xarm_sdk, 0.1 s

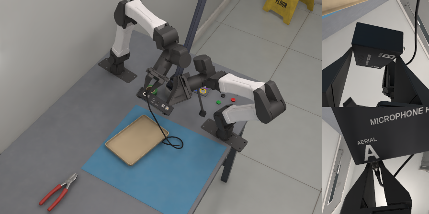R 263 28 216, 82 3 -57, -30 87 -38, 14. L 185 96 146, 83 -52 -21, 48 49 73, 74. Camera 1170 733 1395, -56 -38 -74, -62 79 6
right.set_servo_cartesian([262.7, 28.3, 215.9, -145.9, 46.7, -135.1])
right.set_gripper_position(158)
left.set_servo_cartesian([185.1, 96.5, 146.0, 105.9, 40.9, 68.6])
left.set_gripper_position(843)

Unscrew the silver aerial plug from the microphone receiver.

right.set_servo_cartesian([260.7, 26.4, 216.9, -157.3, 46.1, -135.5])
right.set_gripper_position(117)
left.set_servo_cartesian([183.4, 94.5, 146.6, 105.9, 41.5, 68.1])
left.set_gripper_position(787)
